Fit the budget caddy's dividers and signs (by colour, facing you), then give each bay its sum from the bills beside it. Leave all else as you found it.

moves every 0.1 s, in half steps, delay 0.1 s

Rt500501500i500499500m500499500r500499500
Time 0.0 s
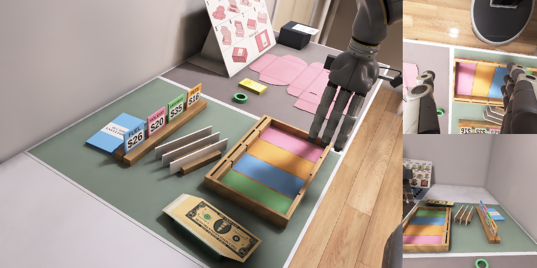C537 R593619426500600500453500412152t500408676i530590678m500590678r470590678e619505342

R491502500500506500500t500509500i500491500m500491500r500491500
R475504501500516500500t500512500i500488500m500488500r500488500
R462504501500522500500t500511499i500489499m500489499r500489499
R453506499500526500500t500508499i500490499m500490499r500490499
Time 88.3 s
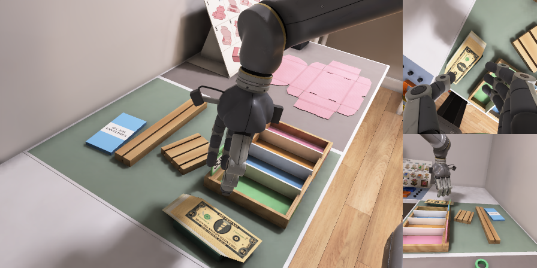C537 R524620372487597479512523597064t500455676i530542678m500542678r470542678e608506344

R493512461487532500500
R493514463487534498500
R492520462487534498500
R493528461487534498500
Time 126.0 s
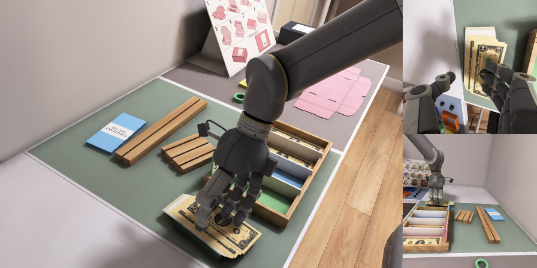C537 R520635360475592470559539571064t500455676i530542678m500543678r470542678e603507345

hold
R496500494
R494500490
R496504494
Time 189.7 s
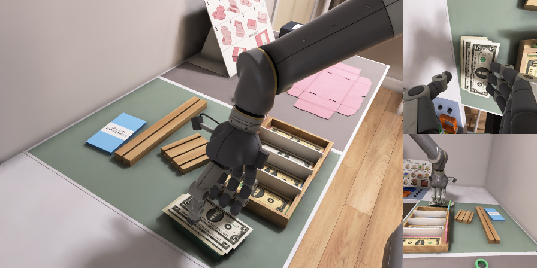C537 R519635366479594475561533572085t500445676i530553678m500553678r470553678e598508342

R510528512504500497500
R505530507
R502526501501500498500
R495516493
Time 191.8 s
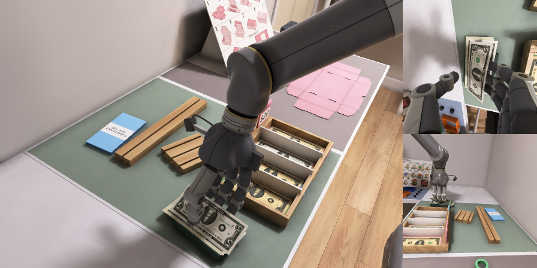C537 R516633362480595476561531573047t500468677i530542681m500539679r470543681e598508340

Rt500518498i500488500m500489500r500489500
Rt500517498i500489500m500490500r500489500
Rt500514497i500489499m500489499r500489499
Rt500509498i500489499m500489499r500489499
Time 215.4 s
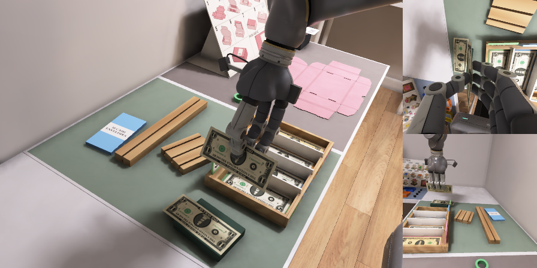C537 R534608386480595475558532575000t500490674i530511678m500513678r470511678e612505338

R570482581500496500500
R570482579
R570484581501496498500
R570490581499496497500
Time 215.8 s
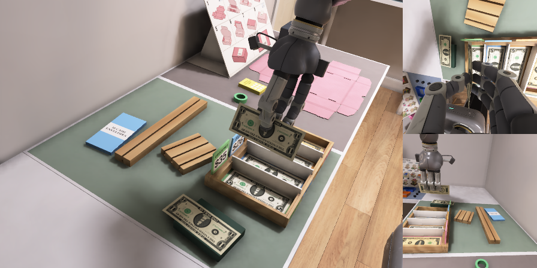C537 R550604404481595475556532577000t500490674i530511678m500513678r470511678e611505342

R570504581498496499500
R566528575500496500500
R557552566501494498500
R538576545
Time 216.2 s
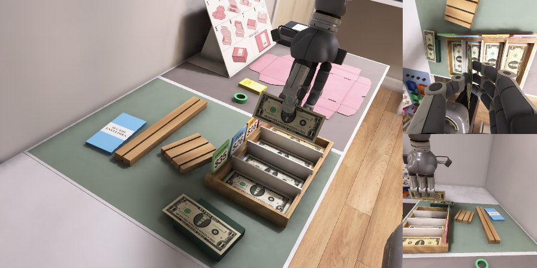C537 R564610420482595473553532579000t500490674i530511678m500513678r470511678e605508351

R521586526500498500500
R509578509
R501564498
R495552491
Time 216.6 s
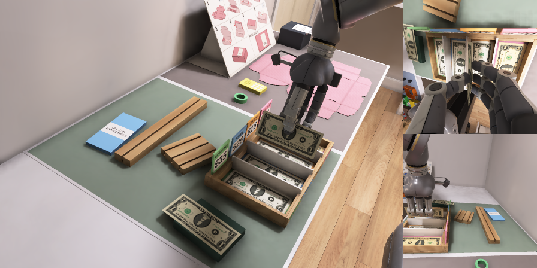C537 R567627423482594472552533579000t500490674i530511678m500513678r470511678e598512359

R494542490
R496522494
hold
hold
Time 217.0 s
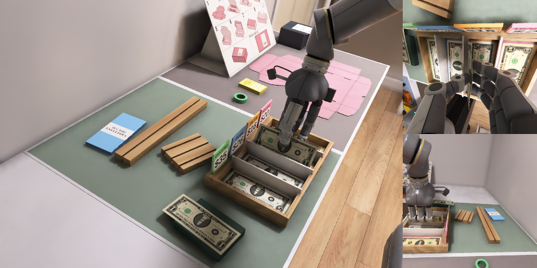C537 R566633422482595473552533579000t500490674i530511678m500513678r470511678e597513361

hold
Rt500495502i500502500m500500501r500502500
R500500500500498500500t500484502i500511500m500510501r500511500
Rt500473502i500517500m500521500r500517500
Rt500471501i500520500m500519500r500520500
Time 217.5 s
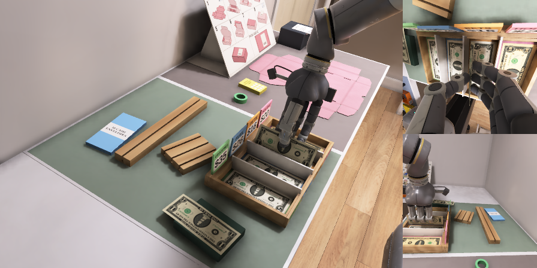C537 R566633422482595473551532580010t500483676i530515678m500516678r470516678e597513361

Rt500476500i500523500m500523500r500524500
Ri500518500m500515500
hold
hold
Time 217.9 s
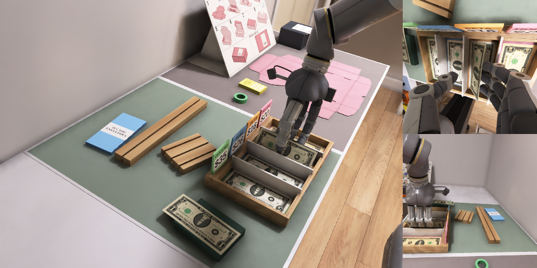C537 R566633422482595473551532580060t500457676i530539678m500540678r470540678e597513361

hold
R498484499
R497462496
R478464476500502500500
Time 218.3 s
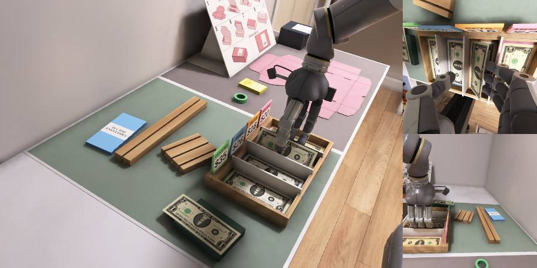C537 R566630422482595473551532580065t500455676i530542678m500543678r470542678e598512359

R454482448
R438496432497504501500
R434502425496506503500
R434504425
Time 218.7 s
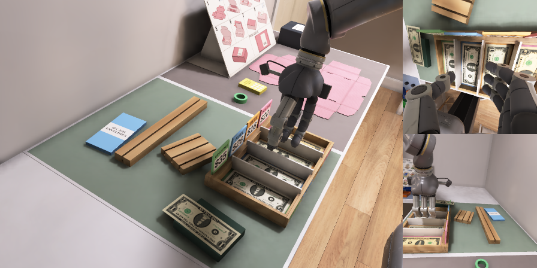C537 R555626410481594472553533578065t500455676i530542678m500543678r470543678e601509351

R433506427499504502500
R433508427496504503500
R436510426496504503500
R435508428499504502500
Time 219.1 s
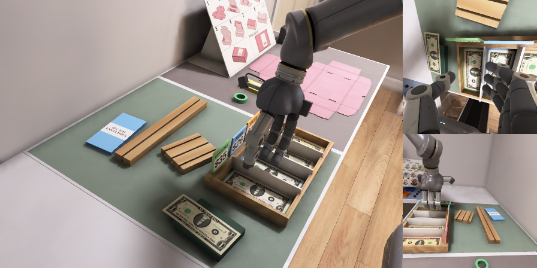C537 R540628394479594471555535576065t500455676i530542678m500543678r470543678e601508346

R434508425499504502500
R435510428498504504500
R435510428496504503500
R436512426496506503500
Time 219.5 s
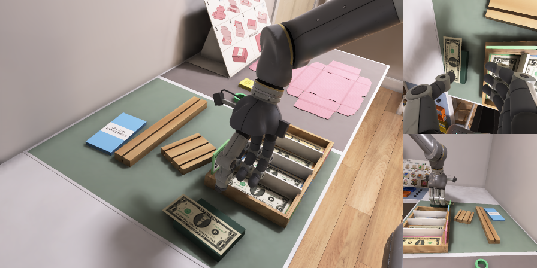C537 R526630377477593471557537573065t500455676i530542678m500543678r470543678e599508342

R437514429498506504500
R446518438498504504500
R459522456
R477518475
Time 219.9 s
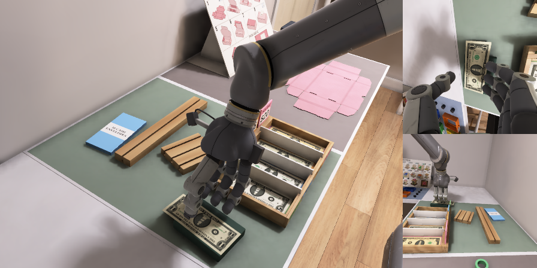C537 R513634362475592470559539571065t500455676i530542678m500543678r470543678e594509340

R493506492
hold
R500500500
hold
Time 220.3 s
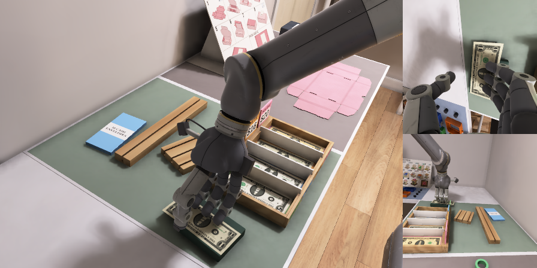C537 R511636360475592470559539571065t500455676i530542678m500543678r470543678e593509340

R500504500
R502510501
R502510501
hold
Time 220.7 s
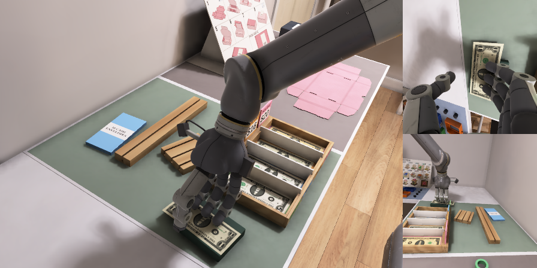C537 R511637360475592470559539571065t500455676i530542678m500543678r470543678e592509341

R504500506
R510502512
R514500516
R515500519
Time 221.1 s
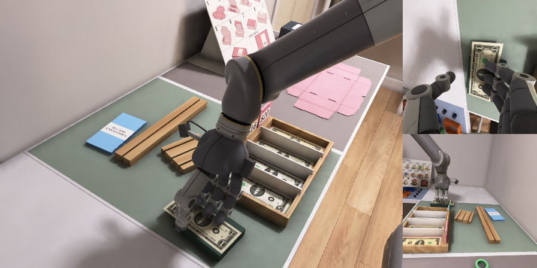C537 R512637362475592470559539571064t500455676i530542678m500542678r470542678e592509341

R514500518
R514500518
R511496514
R507490508
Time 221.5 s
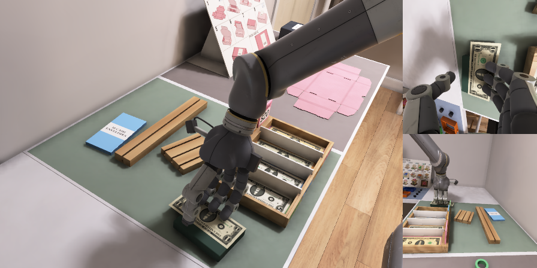C537 R515637366475592470559539571064t500455676i530542678m500542678r470542678e593509342

hold
R500496500
hold
hold
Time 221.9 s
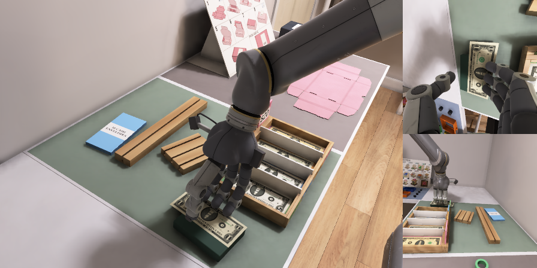C537 R516636367475592470559539571064t500455676i530542678m500542678r470542678e594509342

R494500495
R490500488
R494506490
R497510496
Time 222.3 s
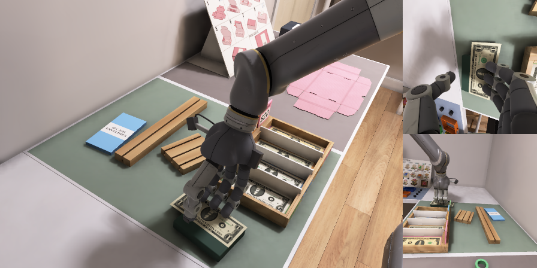C537 R514636365475592470559539571064t500455676i530542678m500542678r470542678e594509342

R499508502
R503502504
R505500507
R507500508
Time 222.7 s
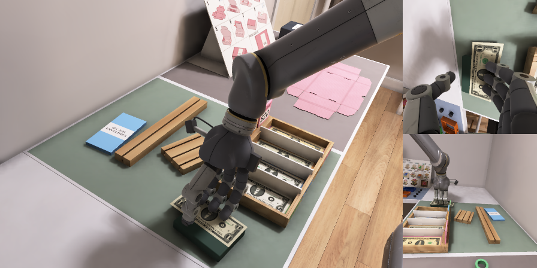C537 R515637365475592470559539571064t500455676i530542678m500542678r470542678e593509342

R505496507
R505490504
hold
R500496500
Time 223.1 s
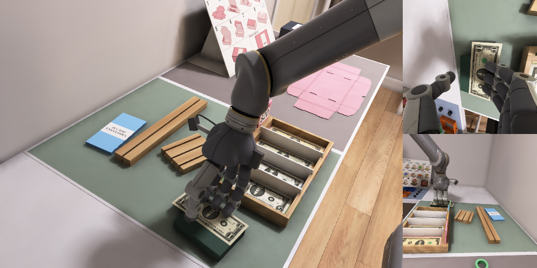C537 R516636367475592470559539571064t500455676i530542678m500542678r470542678e594509342

hold
hold
R501496503504500497500t500496500i500504500m500504500r500504500
R504492506505500494500t500488500i500512500m500512500r500512500
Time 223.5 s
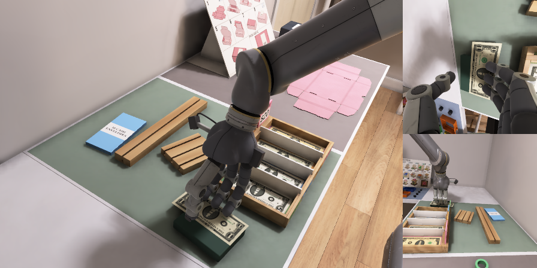C537 R516636367475593471559538571065t500454676i530543678m500543678r470543678e594509342

R505496507507500495500
R505506507507500495500r500509500
R507520508504500495500
R510528512504500497500
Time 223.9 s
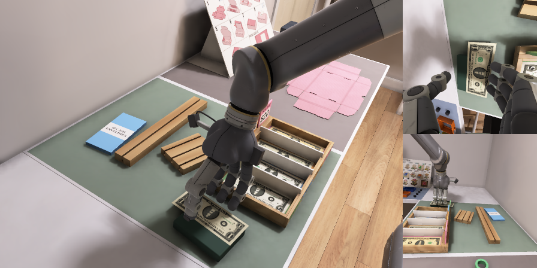C537 R517637369479595476561532573087t500444676i530554678m500554678r470554678e594509341

R507528508
R502524501501500498500
R493516492
R487506485
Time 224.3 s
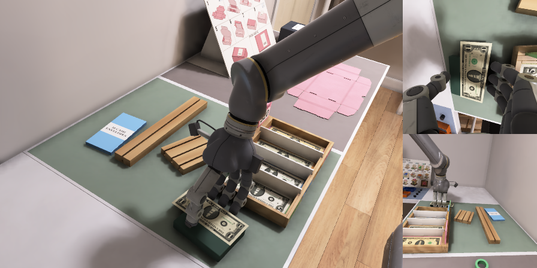C537 R517642369480595476561531573088t500443676i530554678m500554678r470554678e590510342

R492492489
R495482496
R495476496
R494472490
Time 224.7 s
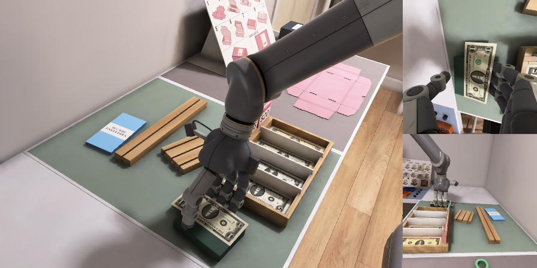C537 R516639367480595477561531573088t500443676i530554678m500554678r470554678e592509341

R489470486
R486472482
R490484488
R495494496
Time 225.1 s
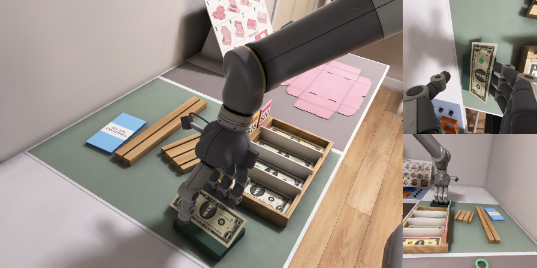C537 R514633364480595477561530573088t500443676i530554678m500554678r470554678e595508339

hold
hold
Rt500512500i500489500m500489500r500488500
Rt500520501i500489501m500489501r500489501
Ri500493502m500489501r500493502
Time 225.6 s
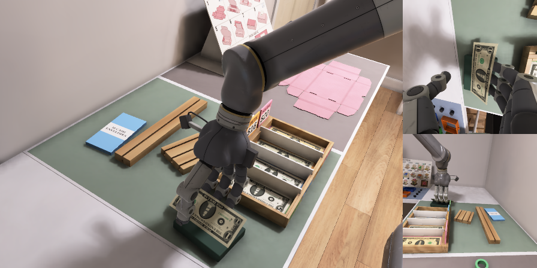C537 R513633364480595476561531573073t500451677i530547679m500547678r470547678e595508339

Rt500517501i500493503m500490501r500494503
Rt500517500i500492502m500490501r500493502
Rt500517499i500490501m500489500r500490501
Rt500518498i500489500m500489500r500489500
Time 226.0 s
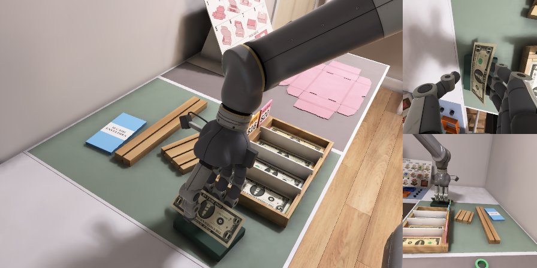C537 R513633364480595476561531573042t500470677i530539681m500536680r470540681e595508339

Rt500518497i500489499m500489499r500489499
Rt500516497i500489499m500489499r500489499
Ri500489499m500489499r500489499
Ri500490499m500489498r500490499
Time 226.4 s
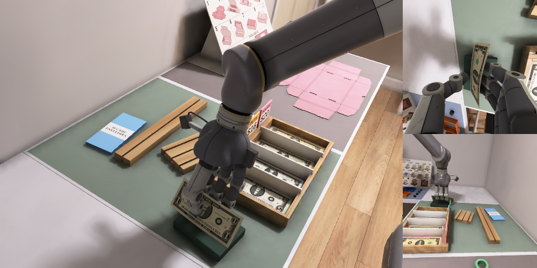C537 R513633364480595476561531573012t500488674i530526680m500523679r470527680e595508339

Ri500490499m500489498r500490499
Ri500490499m500489498r500490499
Rt500501500i500490499m500490498r500490499
Ri500493499m500492498r500492499
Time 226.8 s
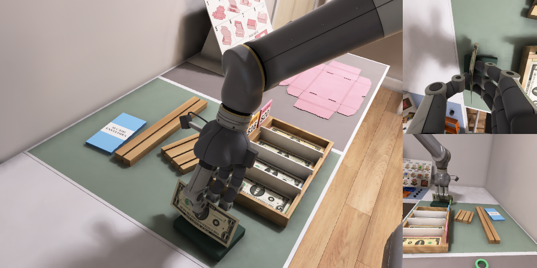C537 R513633364480595476561531573000t500490674i530515679m500513677r470516679e595508339

R500494500i500496499
R502472501
R505446504
R518428518500498500500
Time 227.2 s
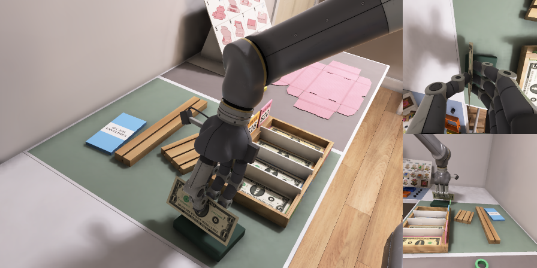C537 R514627364480595477561531573000t500490674i530511678m500512678r470511678e599507338

R532424534500496500500
R549432551
R560444560498496499500
R564456565498494499500
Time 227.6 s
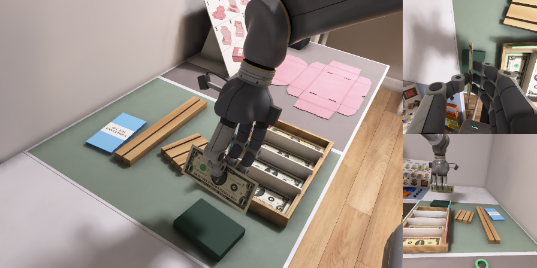C537 R524612374480595476559531575000t500490674i530511678m500512678r470511678e609505337

R566464570
R569472572498496499500
R569478572498494499500
R571490573
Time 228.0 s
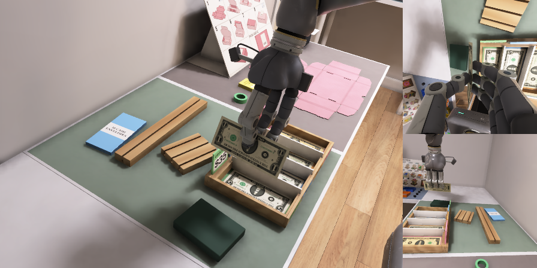C537 R539605390481595474556532576000t500490674i530511678m500512678r470511678e613505338

R572504571500496500500
R566526566500494500500
R555550556501494498500
R537574538501496498500
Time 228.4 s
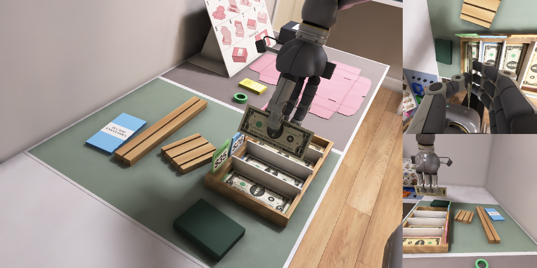C537 R553611404482595473553532578000t500490674i530511678m500512678r470511678e609506343

R521582521500496500500
R508574506
R498560499e466510515
R495550493
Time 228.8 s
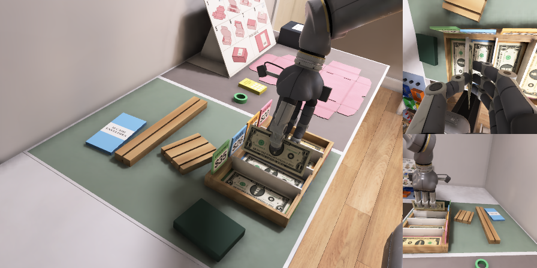C537 R556627407482594472551533579000t500490674i530511678m500512678r470511678e601508349

R495540491
R498522495
hold
hold
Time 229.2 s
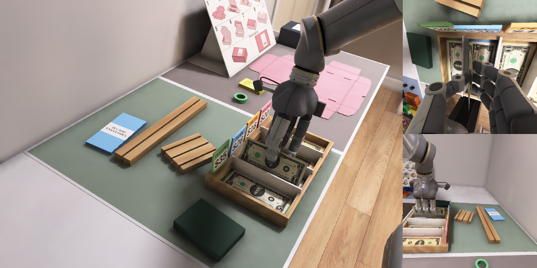C537 R555633406482595473552532579000t500490674i530511678m500512678r470511678e598509350

hold
Rt500491502i500505500m500504501r500506500
Rt500480502i500514500m500514501r500514500
Rt500468501i500521500m500524500r500521500
Rt500471500i500519500m500522500r500526500
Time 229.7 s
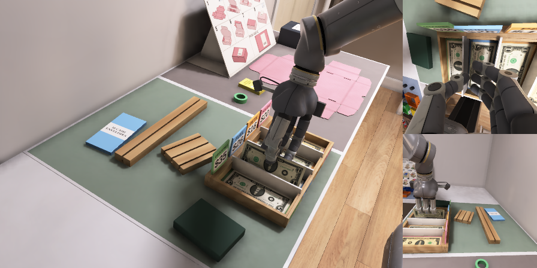C537 R555633405482595473552532579016t500480676i530518678m500519678r470518678e598509350

Ri500520500m500520500r500520500
Ri500514500r500514500
hold
hold
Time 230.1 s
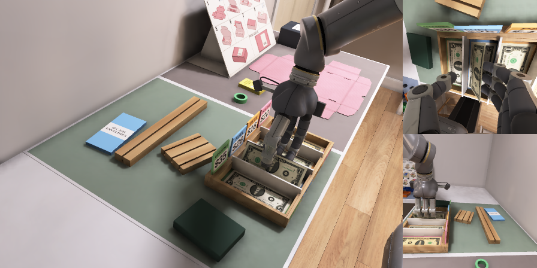C537 R555633405482595473552532579062t500456676i530540678m500541678r470541678e598509350

R500494500
R500472500
R500448500
R502428501
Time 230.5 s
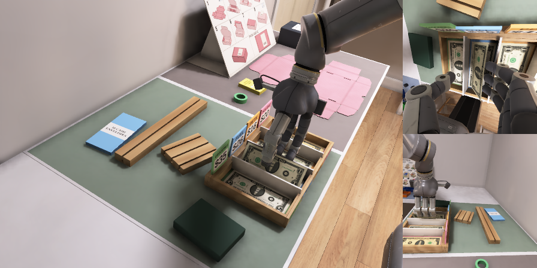C537 R555628406482595473552532579064t500455676i530542678m500542678r470543678e602508348

R500418500
R500416500
R500422500
R500438500
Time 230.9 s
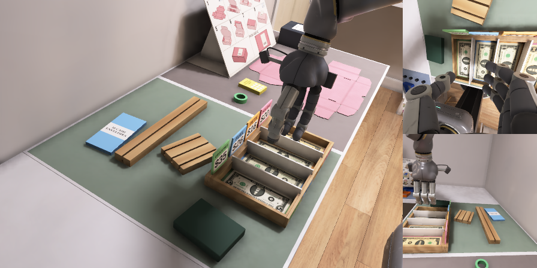C537 R555610405482595474552532579064t500455676i530542678m500542678r470543678e610506342

R500458500
R498480499
hold
hold
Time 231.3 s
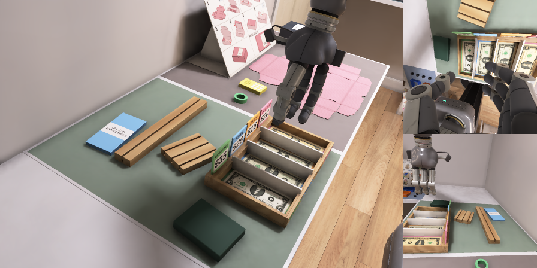C537 R555602405482595473552532579064t500455676i530542678m500542678r470543678e612505341

hold
hold
hold
hold
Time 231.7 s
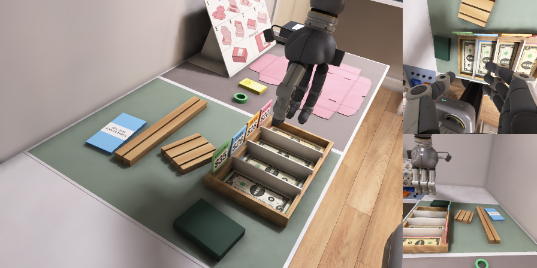C537 R555603405482595473552532579064t500455676i530542678m500542678r470543678e612505341

hold
hold
hold
hold
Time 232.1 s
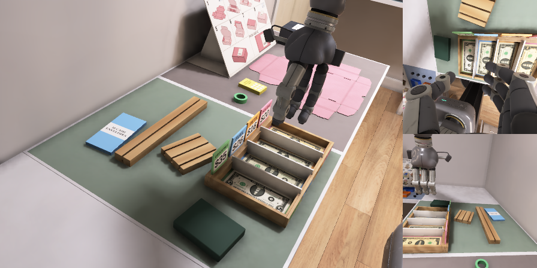C537 R555603405482595473552532579064t500455676i530542678m500542678r470543678e612505341

done
